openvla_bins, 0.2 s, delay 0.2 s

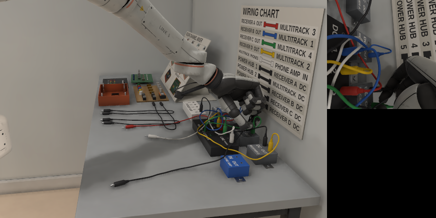R 278 58 920, 50 86 -11, 65 -29 70, 0, tips 23 54 154, 26 81 157, 9 64 89, -14 61 80, -31 59 72. Base. Camera 422, 0 -94 -34

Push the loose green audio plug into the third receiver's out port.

128 129 128 128 128 128 0 128 128 128 129 127 127 128 128 128 128 128 128 128 128 128 128 128 128
